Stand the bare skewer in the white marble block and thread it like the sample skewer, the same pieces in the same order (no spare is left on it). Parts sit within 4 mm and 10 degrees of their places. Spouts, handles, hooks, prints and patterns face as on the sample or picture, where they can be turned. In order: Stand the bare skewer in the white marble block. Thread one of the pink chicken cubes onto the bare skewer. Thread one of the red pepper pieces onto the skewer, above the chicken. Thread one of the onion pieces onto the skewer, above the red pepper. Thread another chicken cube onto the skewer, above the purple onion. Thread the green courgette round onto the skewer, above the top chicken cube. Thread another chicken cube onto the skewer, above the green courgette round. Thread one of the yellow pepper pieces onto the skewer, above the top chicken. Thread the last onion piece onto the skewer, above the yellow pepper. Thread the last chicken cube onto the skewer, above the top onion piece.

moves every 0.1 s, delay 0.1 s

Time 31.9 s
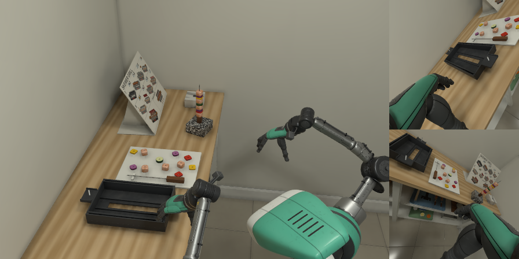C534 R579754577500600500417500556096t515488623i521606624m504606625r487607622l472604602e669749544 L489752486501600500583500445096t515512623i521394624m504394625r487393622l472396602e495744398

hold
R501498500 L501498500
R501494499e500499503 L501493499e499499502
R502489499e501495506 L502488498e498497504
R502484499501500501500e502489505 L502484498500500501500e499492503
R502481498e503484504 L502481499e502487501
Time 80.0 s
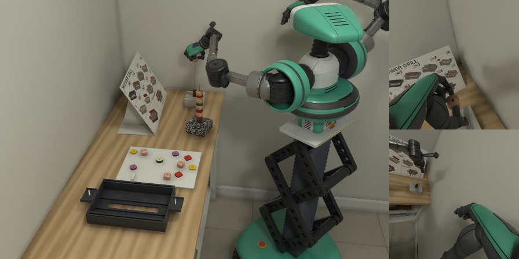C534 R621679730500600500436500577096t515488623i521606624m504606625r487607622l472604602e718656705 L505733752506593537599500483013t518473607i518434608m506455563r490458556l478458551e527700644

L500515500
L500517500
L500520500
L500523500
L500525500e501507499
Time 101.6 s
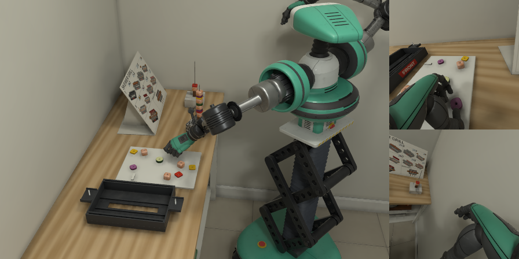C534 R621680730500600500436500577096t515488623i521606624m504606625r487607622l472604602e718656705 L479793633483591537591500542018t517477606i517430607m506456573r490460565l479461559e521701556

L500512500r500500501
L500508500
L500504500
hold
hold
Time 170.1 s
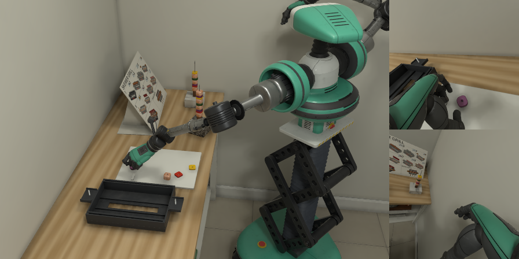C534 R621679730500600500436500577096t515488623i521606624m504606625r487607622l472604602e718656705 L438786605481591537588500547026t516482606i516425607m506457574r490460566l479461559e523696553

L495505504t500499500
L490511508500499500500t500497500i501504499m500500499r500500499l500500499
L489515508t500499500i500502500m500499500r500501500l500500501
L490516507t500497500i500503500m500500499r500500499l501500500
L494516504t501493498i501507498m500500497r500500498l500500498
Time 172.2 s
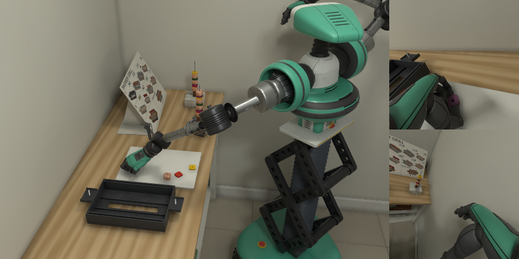C534 R621679730500600500436500577096t515488623i521606624m504606625r487607622l472604602e718656705 L433796609480591537588500547013t518473606i518433607m506456568r490460561l479460555e519703560

Lt500493498m500500497l500500498
L500498500i501507498m500500497r500499497l500500498
L500491500m500500497l500499498
L501482502m500499498
L504474508
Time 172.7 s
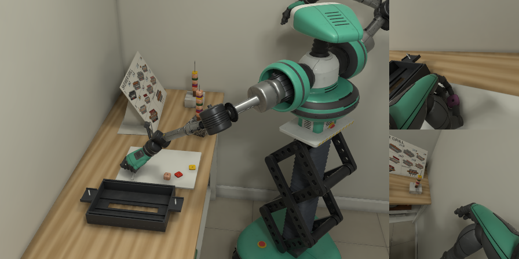C534 R621679730500600500436500577096t515488623i521606624m504606625r487607622l472604602e718656705 L433793609480591537588500548013t517473606i518434608m506456564r490459557l478459552e520702559

L508470516500502500500m500499499r500499499l500499499
L514472528499503500500
L518476539499504500500t501492497i501508496r499498499
L520477545500505500500t501490497i501509496
L521478545500505500500t501489496i502511495
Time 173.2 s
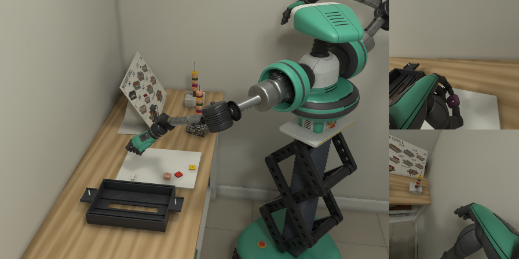C534 R621679730500600500436500577096t515488623i521606624m504606625r487607622l472604602e718656705 L441778626482591537590501543013t518473606i518434607m506455563r490457556l478458551e520698557

L521478545500505500500t500493497i501507497
L521479545500505499500
L521479545500505499500i500506497
L521478545500506500500
L521478545500506500500
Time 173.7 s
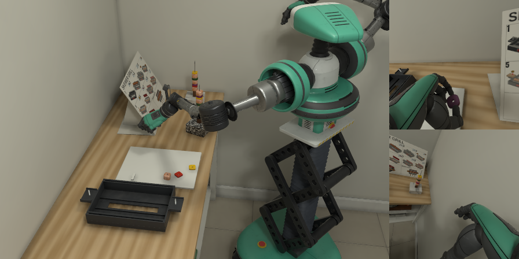C534 R621679730500600500436500577096t515488623i521606624m504606625r487607622l472604602e718656705 L454766650486591538594500534013t517473606i517434607m506455563r490457556l478458551e517701563

L520479545499505500500e489503523
L521479546500505500500e489504526
L521479546500505500500e490506528
L521481545500506499500
L521481545500506500500
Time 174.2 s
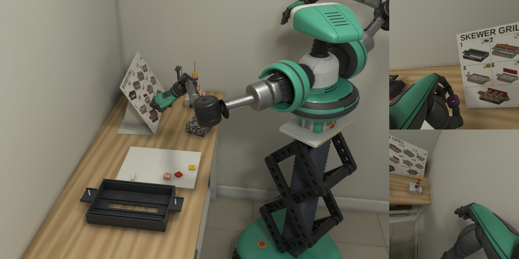C534 R621679730500600500436500577096t515488623i521606624m504606625r487607622l472604602e718656705 L466755675490592539597500524013t517473606i517433607m506455563r490457556l478458551e512704578

L522482545500506500500
L522482546500506500500
L522483547499506500500e496502539
L522485547499506500500e497497540
L522485547500507500500
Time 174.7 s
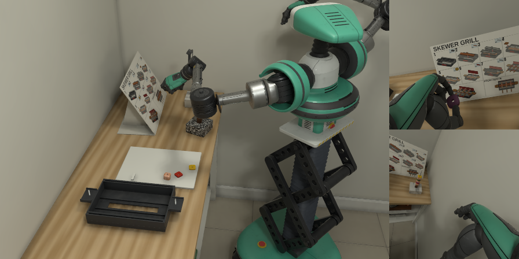C534 R621679730500600500436500577096t515488623i521606624m504606625r487607622l472604602e718656705 L479746700495592539599500513013t517473606i517433607m506455563r490457556l478458551e510705598

L522485547500508500500i501508497
L522485547500508500500t500494498i501507497
L522486546500508500500
L523485546500508500500
L523485546500508500500t500493498e512491540
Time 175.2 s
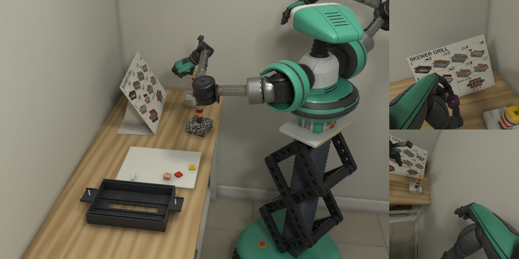C534 R621679730500600500436500577096t515488623i521606624m504606625r487607622l472604602e718656705 L492738725501592538600500497013t517473607i517434607m506455563r490457556l478458551e514704620

L521486543500508500500t501491497i502509496
L518488538500507501500t500493498i501508497
L515490531500506501500t501491497i502509496
L511491524500505500500t501489496i502510495
L507494516t501490496i502509496
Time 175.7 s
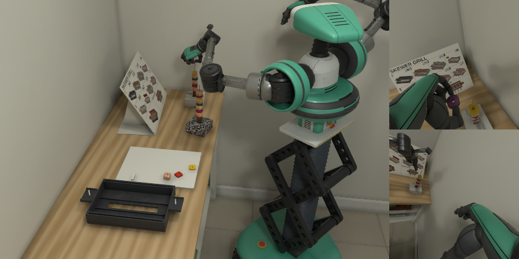C534 R621680730500600500436500577096t515488623i521606624m504606625r487607622l472604602e718656705 L502732744506593537599500485013t517473607i518434607m506455563r490457556l478458551e521700637

L505497509501502500500t500493497i500506497
hold
Li501506497
hold
L500500500
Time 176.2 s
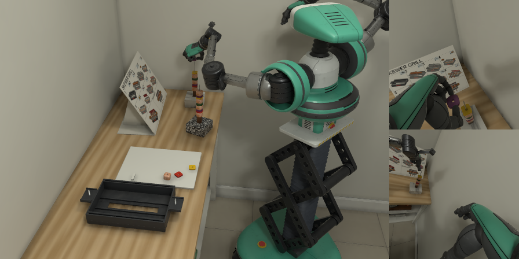C534 R621679730500600500436500577096t515488623i521606624m504606625r487607622l472604602e718656705 L503731746506593537599500483013t517473607i518434607m506455563r490457556l478458551e523700639

L500500502
L502501508
L503503513
L503505513
L502507510500500499500
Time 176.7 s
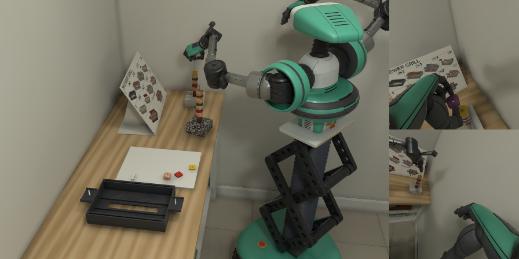C534 R621680730500600500436500577096t515488623i521606624m504606625r487607622l472604602e718656705 L504732751506593537599500483013t517473607i518434607m506455563r490457556l478458551e526700643

L501508505499500498500
L500509501499500497500
L500510499500500497500
L500511499500500497500
L499514500500500497500t501492497i501508497
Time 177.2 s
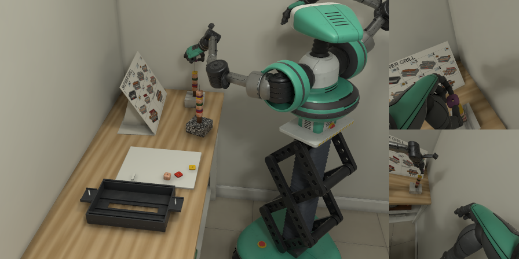C534 R621679729500600500436500577096t515488623i521606624m504606625r487607622l472604602e718656705 L505737752511592536598495483012t517472606i518434606m506455563r490457556l478458551e527701645

L499517500499500497500t501491498i501509497e500503500
L499520500499500497500t501490497i501510496
L499521500499499497500t501488496i502512496
L499521499t501486496i502513496
L500521500499500498500t500486495i502513495
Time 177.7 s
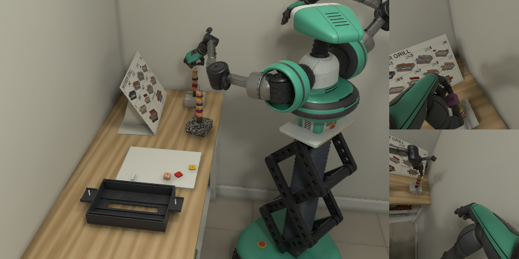C534 R621679729500600500436500577096t515488623i521606624m504606625r487607622l472604602e718656705 L505744752515592536598491483013t518472606i518434606m506455563r490457556l478458551e528703645

L500521500
L500521500499500498500
L500519500
L500516500
hold
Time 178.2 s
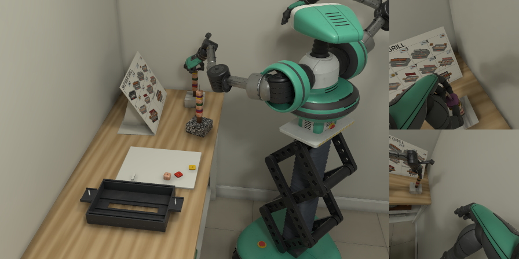C534 R621679729500600500436500577096t515488623i521606624m504606625r487607622l472604602e718656705 L505751752517592535598489483013t518472606i518434606m506455563r490457556l478458551e529706645

hold
hold
L500503500t500489497i501510497
L500501500t500496499i501504499
L500501500t500501500i500500499
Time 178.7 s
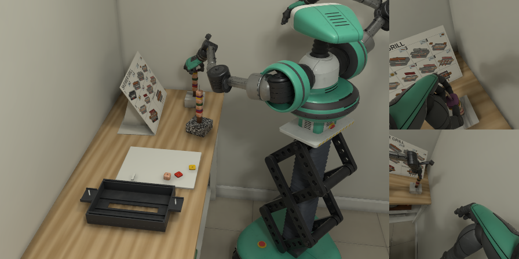C534 R621679729500600500436500577096t515488623i521606624m504606625r487607622l472604602e718656705 L505751752517592535598488483013t518473606i517433606m506455563r490457556l478458551e529707645

L500501500t500502500i500499500
Lt500503500i500499500
Li500499500
L500500498i500499500
L499496492t499501500
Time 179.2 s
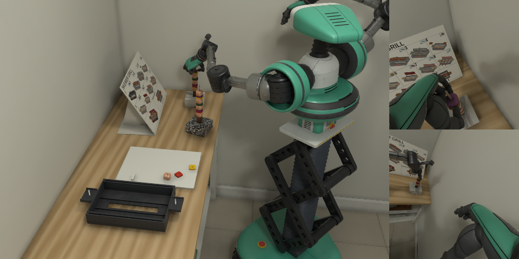C534 R621679730500600500436500577096t515488623i521606624m504606625r487607622l472604602e718656705 L505751752517592535598488483017t518476606i517431606m506455563r490457556l478458551e529707645

L498491485
L496486476500499500500
L493483469500497500500t499503500i499497501m500501503r500501502l500501501
L488485461500493500500t499505500i499495501m500501507r501503503l501503503e480496468
L483489455499488500500i499495501m500502507r500502506l500501504e481495465
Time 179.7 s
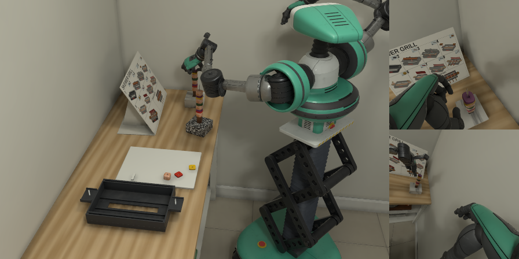C534 R621679730500600500436500577096t515488623i521606624m504606625r487607622l472604602e718656705 L501745738514592536599489489021t517479606i517429607m506456566r490459557l478459552e519706632

L479492453499485500500m500500507r500501504l501501503e484496466
L478494452499483501500i500498501m500500505r500500503l501501506
L478495451498484501500r500500502
L479498451498485501500r500500502
L479501451499487501500m500500501r500500502
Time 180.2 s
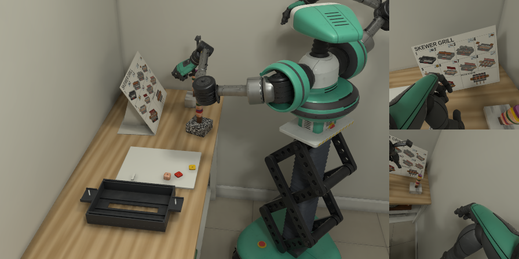C534 R621679730500600500436500577096t515488623i521606624m504606625r487607622l472604602e718656705 L489741713502593537598491518025t516481606i517425608m506457574r490460563l479461559e512705613

L480503450499490500500r500500502e494497461
L481506450499492500500r500500502e496496458
L482507451499494500500r500500502e499497457
L484511451499496500500e502498456
L486512451500496500500e504495457
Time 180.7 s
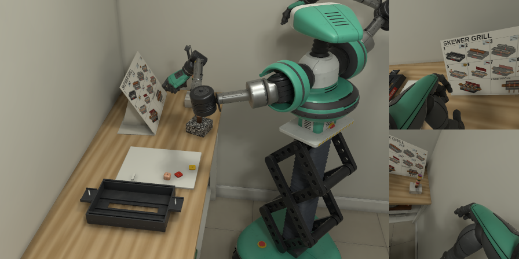C534 R621679730500600500436500577096t515488623i521606624m504606625r487607622l472604602e718656705 L478745686496593536595492531025t516481606i517425608m506457574r490460566l479461559e510704590

L489513450499494500500
L491514449499493500500
L494515450499491501500
L498515450499488501500
L501516450499486501500
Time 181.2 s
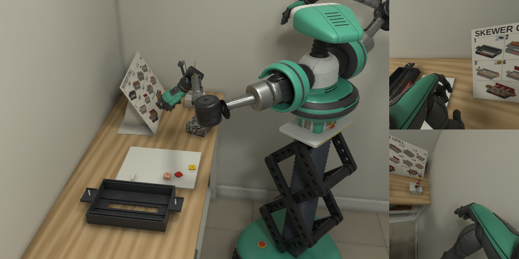C534 R621679730500600500436500577096t515488623i521606624m504606625r487607622l472604602e718656705 L472753658489593535589493546025t516481606i517425608m506457574r490460566l479461559e515701569

L503517450499485501500
L504517451499484501500
L506517452499483501500
L507518452499482501500
L508518451499481501500
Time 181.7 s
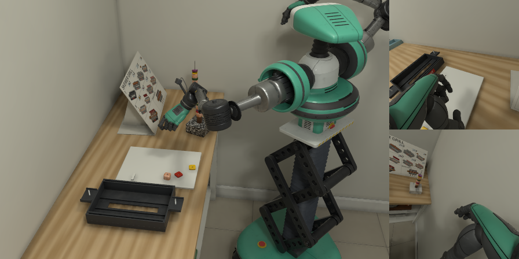C534 R621679730500600500436500577096t515488623i521606624m504606625r487607622l472604602e718656705 L474763631477593528570496571025t516481606i517425608m506457574r490460566l479461559e522695555

L507518451498481501500
L507518452498482501500
L507518452499482501500
L507519453499482501500
L505522460499485501500
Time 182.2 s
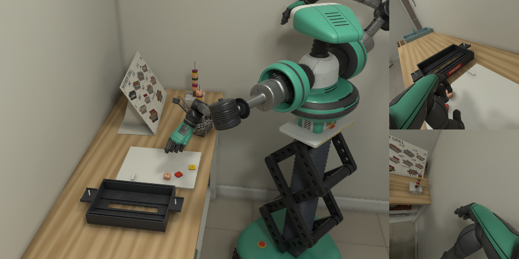C534 R621679730500600500436500577096t515488623i521606624m504606625r487607622l472604602e718656705 L477773604467593517542499591025t516481606i517425608m506457574r490460566l479461559e527690548

L503524467499488500500
L501523476499492500500
L500520484500495500500
L499515491500497500500
L499509495
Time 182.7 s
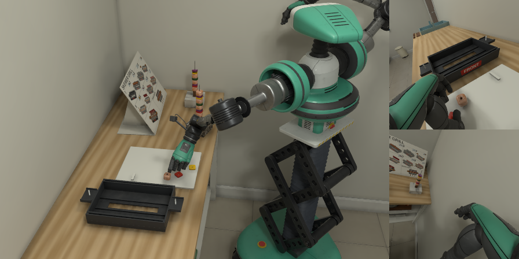C534 R621679730500600500436500577096t515488623i521606624m504606625r487607622l472604602e718656705 L477784592464593511529499596025t516481606i517425608m506457574r490460566l479461559e527690548

L500504498
hold
hold
L494503499500499500500t500498501i500502500
L488507498t500499500i500503499
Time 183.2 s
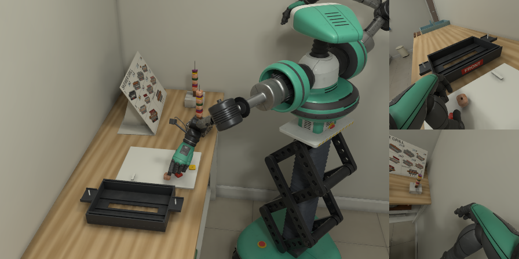C534 R621679730500600500436500577096t515488623i521606624m504606625r487607622l472604602e718656705 L476786591464593511528500596025t516481606i517425608m506457574r490460566l479461559e527691548

L487510498t500494499i501507498m500500498r500500498l500499498
L489511499t500500499i500501500m500499500r499500500l500499500
L493512499t500500501i500499501m500500501r500500501l500500501
L497512499t500501501i500501501m500500501r500500501
L500510500t500498500i500505500
